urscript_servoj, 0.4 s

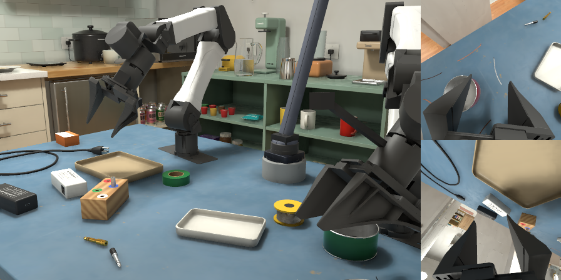R joints 14 -38 141 35 97 -39, 310 -288 898, 68 4 -74, -57 66 -49, 63. L joints -31 -43 154 35 61 120, 309 313 885, 66 -18 -73, -51 -81 -27, 75. Camera 713 602 1108, -61 -75 -25, -77 63 -1
servoj([0.2376, -0.6620, 2.4531, 0.6129, 1.6867, -0.6786]) # right
rq_move(39) # right
servoj([-0.5375, -0.7442, 2.6944, 0.6135, 1.0598, 2.0941]) # left
rq_move(0) # left

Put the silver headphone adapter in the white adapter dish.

servoj([0.3925, -0.5172, 2.4402, 0.4235, 1.6307, -0.4062]) # right
rq_move(121) # right
